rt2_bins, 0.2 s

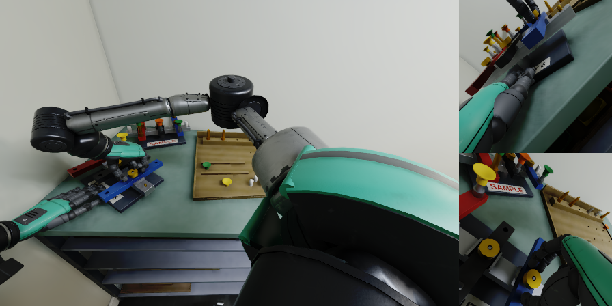R 519 -205 952, 0 0 -100, 14 -99 1, 37, tips 14 20 124, 24 71 125, 6 72 125, -10 40 62, -22 39 56. L 569 -51 833, 15 -31 -94, -33 88 -34, 27, tips 55 -104 74, 27 -143 97, 5 -149 107, -17 -141 102, -39 -120 88. Base. Head -55 31. Camera 110 -73 1304, 41 -70 -58, -81 -57 11

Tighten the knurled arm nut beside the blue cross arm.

0 127 128 128 128 128 128 160 128 128 128 128 129 128 128 128 128 128 128 129 129 128 129 128 128 128 128 128 128 224 128 128 128 128 128 128 128 126 126 128 128 128 128 128 128 128 128 128 128 128
